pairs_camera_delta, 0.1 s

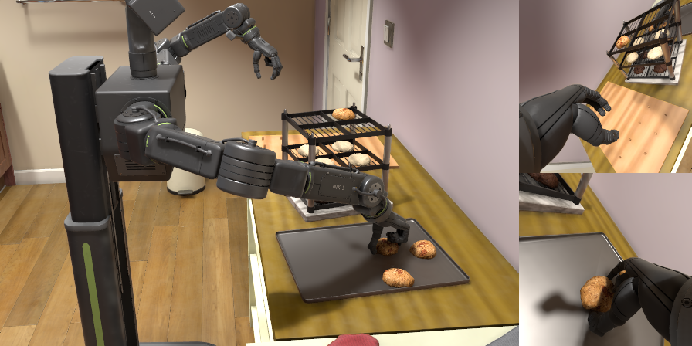R 292 171 1317, 1 92 39, 86 -21 47, 42, tips 13 2 99, 12 76 100, 6 37 62, -8 34 55, -18 33 50. L 21 -303 1779, 1 92 40, -95 -11 29, 33, tips 12 -17 105, 20 -62 105, 5 -62 105, -8 -34 55, -18 -33 50. Camera 1551, -1 -92 -39

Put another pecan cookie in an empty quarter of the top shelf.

R: position x=+0 y=+6 z=+3 grip=-8 thumb thumb_x=+0 thumb_y=+6 thumb_z=-6 index index_x=+0 index_y=-4 index_z=-5 middle middle_x=+0 middle_y=+0 middle_z=+0 ring ring_x=+0 ring_y=+0 ring_z=+0 little little_x=+1 little_y=+0 little_z=+0 | L: position x=+0 y=+0 z=+0 grip=-1 thumb thumb_x=+0 thumb_y=-1 thumb_z=+0 middle middle_x=+0 middle_y=+0 middle_z=+0 ring ring_x=+0 ring_y=+0 ring_z=+0 little little_x=+0 little_y=+0 little_z=+0
